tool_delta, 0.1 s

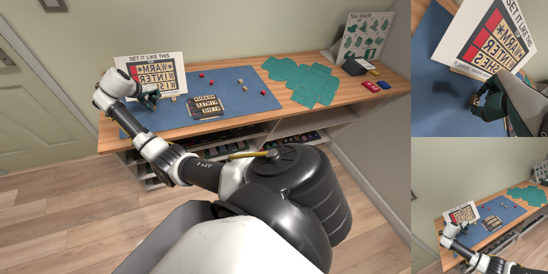R -195 534 513, 25 97 -4, 17 0 98, 9, tips 15 30 125, 15 65 126, 6 44 74, -10 41 66, -22 39 60. Base. Head -47 52. Camera 567, 6 83 56, 100 -7 0

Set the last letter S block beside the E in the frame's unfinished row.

R499499498500500500491t502517494i503484494m500500497r500500497l501501498 B500500500
